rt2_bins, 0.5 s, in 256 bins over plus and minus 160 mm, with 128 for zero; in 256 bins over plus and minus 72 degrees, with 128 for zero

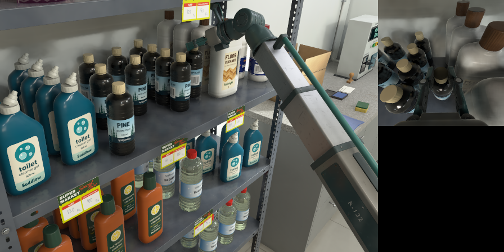R 864 -203 1462, 89 3 -46, 3 -100 0, 29. Base. Camera 107 663 1756, 59 -66 -46, -74 -68 3

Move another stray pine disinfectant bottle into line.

0 77 157 132 118 128 89 255 128 128 128
